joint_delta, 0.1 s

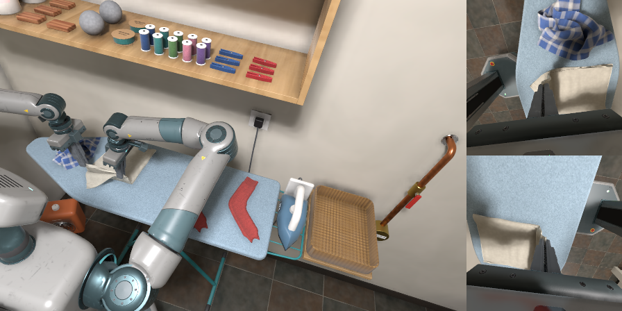R joints 112 16 -100 113 -73 70 5, 480 50 965, 1 15 -99, -100 1 0, 3. L joints 121 50 -113 125 -69 73 -23, 483 210 966, -1 -16 -99, 100 -2 0, 3. Torso joints 610. Base. Camera -109 -448 1844, 69 9 -72, 25 -96 11

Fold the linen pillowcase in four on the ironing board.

R499500498505497497505498 L499502499506496497504502
